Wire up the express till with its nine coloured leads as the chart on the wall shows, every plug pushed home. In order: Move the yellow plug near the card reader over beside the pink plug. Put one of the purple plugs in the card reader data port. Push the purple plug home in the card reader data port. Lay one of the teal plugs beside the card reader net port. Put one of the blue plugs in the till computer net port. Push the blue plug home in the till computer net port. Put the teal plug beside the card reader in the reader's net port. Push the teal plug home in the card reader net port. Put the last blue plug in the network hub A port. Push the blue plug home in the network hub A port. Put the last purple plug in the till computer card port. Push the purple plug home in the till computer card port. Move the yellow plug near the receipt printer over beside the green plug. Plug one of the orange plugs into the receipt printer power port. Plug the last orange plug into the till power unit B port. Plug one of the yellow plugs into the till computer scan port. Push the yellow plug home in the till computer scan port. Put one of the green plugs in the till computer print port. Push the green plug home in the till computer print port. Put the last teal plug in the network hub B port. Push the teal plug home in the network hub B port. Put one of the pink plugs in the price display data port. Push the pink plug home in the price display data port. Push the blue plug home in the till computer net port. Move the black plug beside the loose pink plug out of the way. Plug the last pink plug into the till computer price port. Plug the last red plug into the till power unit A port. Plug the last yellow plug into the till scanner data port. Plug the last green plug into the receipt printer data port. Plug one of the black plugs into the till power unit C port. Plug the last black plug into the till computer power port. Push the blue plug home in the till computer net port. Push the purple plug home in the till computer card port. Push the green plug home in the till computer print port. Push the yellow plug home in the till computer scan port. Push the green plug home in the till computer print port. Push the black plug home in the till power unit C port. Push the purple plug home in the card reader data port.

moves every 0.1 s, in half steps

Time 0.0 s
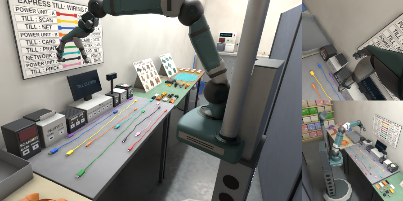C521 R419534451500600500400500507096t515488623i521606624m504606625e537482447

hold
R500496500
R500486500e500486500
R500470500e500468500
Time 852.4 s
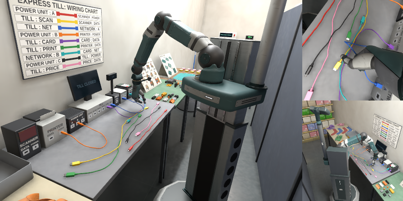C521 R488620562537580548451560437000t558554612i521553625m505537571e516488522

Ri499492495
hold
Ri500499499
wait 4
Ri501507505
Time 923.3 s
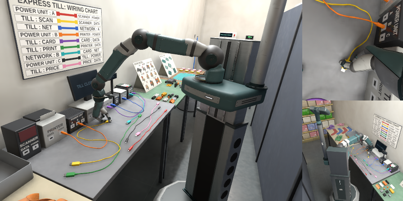C521 R438633508546580538438560450000t550539620i521544619m505537570e489511490

Rt500495501i501501500
Rt499504498i500503501
Rt499512496i500505502
Rt498511496i500505502
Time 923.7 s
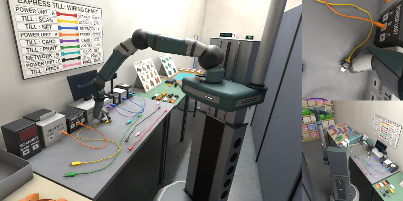C521 R438633508546580538438560450000t551541618i521545619m505537570e489511490

Rt499505499i500505502
Rt499502500i500505502
hold
Ri500504502
Ri500502502
R500498500i500501501
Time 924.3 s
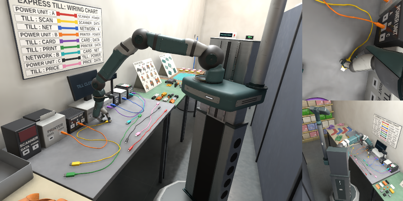C521 R438633508546580538438560450000t551544618i520545619m505537570e489511490

R500492500
R500484500
R500478500i500498499
R500484500i500497499
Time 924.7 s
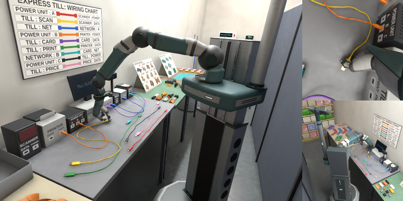C521 R438630508546580538438560450000t551544618i520547620m505537570e490508490

R500494500i500496498
Ri500496498
Ri500498499
hold
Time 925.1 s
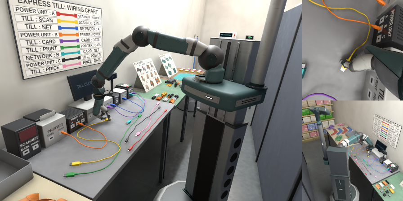C521 R438630508546580538438560450000t551544618i520543619m505537570e490508490

R503498497
R515490492
R528482489
R539482490500496498500
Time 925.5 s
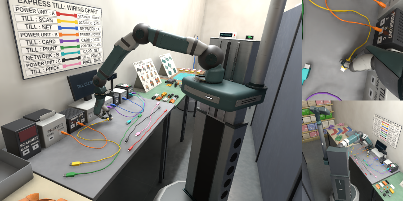C521 R441628507546580538438560450000t551544618i520543619m505537570e491503490

R544490493499492496500
R547498499499486496500
R550502502499482496500
R552502503499480494500
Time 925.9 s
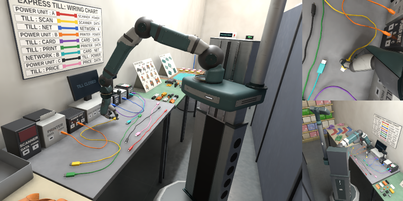C521 R451627506544579542444561444000t551544618i520543619m505537570e493497490

R554504503498480492500
R552504503497478495500i500502501
R552506503497480495500
R550504504497482495500i500502501
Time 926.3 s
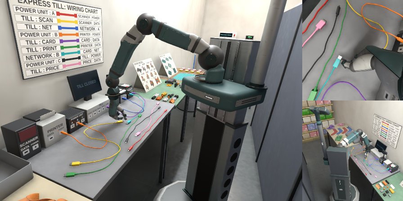C521 R461627507541578547455562435000t550545618i520543619m505537570e495493491

R542504502497484497500
R527510501498490499500i500501500
R513514501500496498500
R504510499500498498500
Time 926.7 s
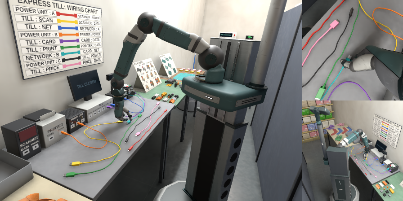C521 R469630508538578549463562431000t550545618i520545619m505537570e496493492

hold
R500500500
hold
hold
R500502500
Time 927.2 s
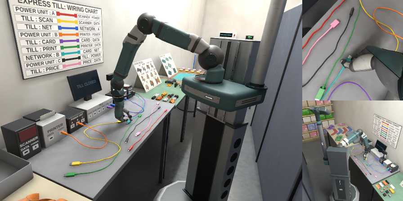C521 R469630508538578549464562430000t550545618i520545620m505537570e495493492

R500506500
R500508500
R500506500
R500506500
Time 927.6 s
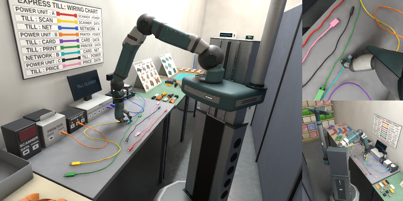C521 R469631508538578549464562430000t550545618i520545619m505537570e495494492

R500506498
R500506498
R500506500t499502499
hold
